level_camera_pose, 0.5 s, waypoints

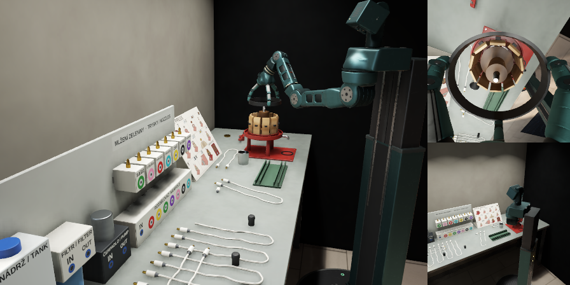R 279 341 1913, 0 100 1, 90 0 -44, 148, tips 0 -93 146, 79 46 147, -80 46 147. Base. Camera 637, 0 29 96, 100 1 0
R570585728500600501590500456148t500500500i500500500m500500500 B500500500

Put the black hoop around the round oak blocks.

R569591727t500534508i459472508m541470508
